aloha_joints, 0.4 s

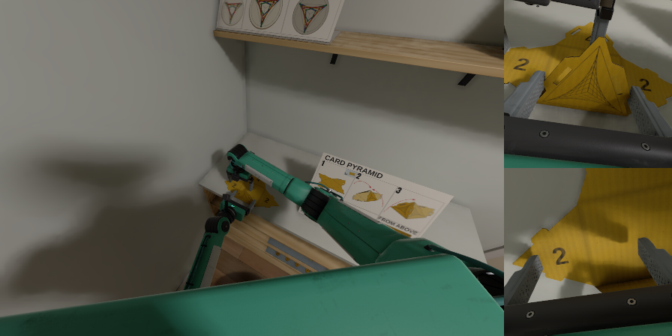R joints 47 4 -56 64 -141 93 80, 640 -12 31, -2 -1 -100, -57 -82 2, 110. L joints -7 -4 -20 99 24 -31 147, 553 -22 40, 76 -53 -38, -57 -82 1, 95. Torso joints 769. Base. Head -7 49. Camera 132 -10 737, 65 -8 -75, -12 -99 0
[-0.115, -0.077, -0.350, 1.730, 0.417, -0.536, 2.573, 0.86, 0.820, 0.073, -0.970, 1.115, -2.455, 1.621, 1.396, 1.00, 0.769, 0.000, 0.000, 0.000, -0.119, 0.851]

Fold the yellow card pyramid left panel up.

[-0.116, -0.080, -0.350, 1.729, 0.409, -0.541, 2.572, 0.78, 0.903, -0.079, -0.992, 0.864, -2.461, 1.558, 1.367, 1.00, 0.769, 0.000, 0.000, -0.001, -0.116, 0.851]
